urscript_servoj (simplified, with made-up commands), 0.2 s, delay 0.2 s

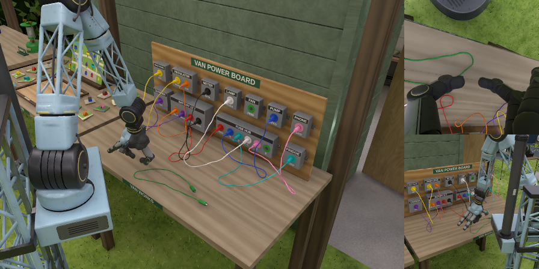R joints -72 27 -28 144 -97 -19 15, 324 335 77, 1 20 -98, -67 73 14, 27, tips 0 -26 158, 30 125 157, 0 24 160, -30 123 159. Torso joints 535. Base. Camera 178 -888 985, 29 79 -54, 94 -34 1
servoj([-1.2593, 0.4755, -0.4819, 2.5078, -1.6989, -0.3396, 0.2642])
rq_move(211)
set_thumb([0.000, -0.026, 0.158])
set_index([0.030, 0.125, 0.157])
set_middle([0.000, 0.024, 0.160])
set_ring([-0.030, 0.123, 0.159])
set_torso([0.535])
set_base([0.000, 0.000, 0.0000])

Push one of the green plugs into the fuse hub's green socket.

servoj([-1.2045, 0.4591, -0.5614, 2.5202, -1.6514, -0.3012, 0.5072])
set_index([0.030, 0.124, 0.157])
set_ring([-0.030, 0.125, 0.156])
set_base([0.000, 0.000, 0.0004])
